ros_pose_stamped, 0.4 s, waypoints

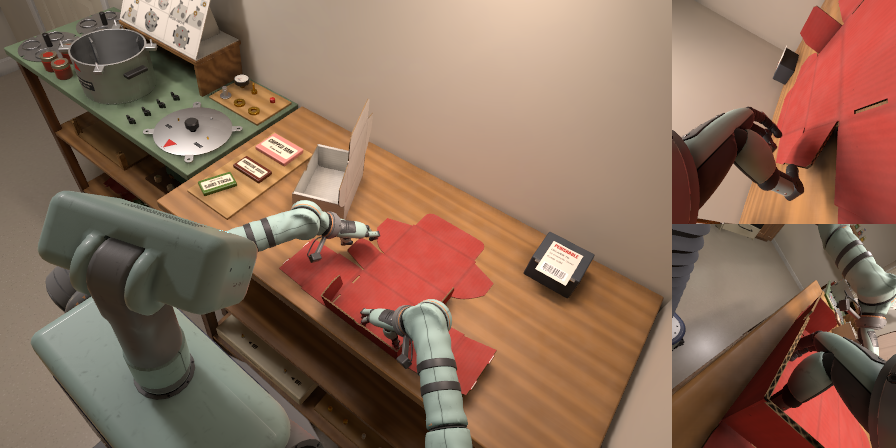R 445 -42 14, 14 2 -99, -5 100 1, 76, tips 12 -5 104, 17 83 105, 3 83 105. L 611 147 38, 43 -1 -90, -65 69 -32, 27, tips 10 -12 91, 13 -66 91, 5 -37 62. Base. Camera -64 -301 1005, 52 41 -75, 65 -76 4
right_pose: {position: {x: 0.4446, y: -0.0415, z: 0.0136}, orientation: {x: -0.025, y: 0.997, z: 0.007, w: 0.069}}
right_gripper: {position: 0.0758}
right_thumb: {thumb_x: 0.0121, thumb_y: -0.0051, thumb_z: 0.1044}
right_index: {index_x: 0.0172, index_y: 0.0833, index_z: 0.1053}
right_middle: {middle_x: 0.0033, middle_y: 0.0834, middle_z: 0.1052}
left_pose: {position: {x: 0.6107, y: 0.1473, z: 0.0379}, orientation: {x: -0.383, y: 0.897, z: -0.092, w: 0.200}}
left_gripper: {position: 0.0270}
left_thumb: {thumb_x: 0.0104, thumb_y: -0.0116, thumb_z: 0.0913}
left_index: {index_x: 0.0133, index_y: -0.0658, index_z: 0.0914}
left_middle: {middle_x: 0.0053, middle_y: -0.0365, middle_z: 0.0625}
base: {forward: 0.0000, left: 0.0000, turn_left: 0.000}

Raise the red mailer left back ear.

right_pose: {position: {x: 0.4446, y: -0.0428, z: 0.0051}, orientation: {x: -0.024, y: 0.997, z: 0.000, w: 0.068}}
right_gripper: {position: 0.0761}
right_thumb: {thumb_x: 0.0131, thumb_y: -0.0051, thumb_z: 0.1045}
right_index: {index_x: 0.0181, index_y: 0.0841, index_z: 0.1052}
right_middle: {middle_x: 0.0033, middle_y: 0.0839, middle_z: 0.1052}
left_pose: {position: {x: 0.6100, y: 0.1060, z: 0.0580}, orientation: {x: -0.361, y: 0.905, z: -0.123, w: 0.190}}
left_gripper: {position: 0.0245}
left_thumb: {thumb_x: 0.0170, thumb_y: -0.0139, thumb_z: 0.0900}
left_index: {index_x: 0.0136, index_y: -0.0660, index_z: 0.0916}
left_middle: {middle_x: 0.0051, middle_y: -0.0365, middle_z: 0.0630}
base: {forward: -0.0002, left: -0.0001, turn_left: 0.000}
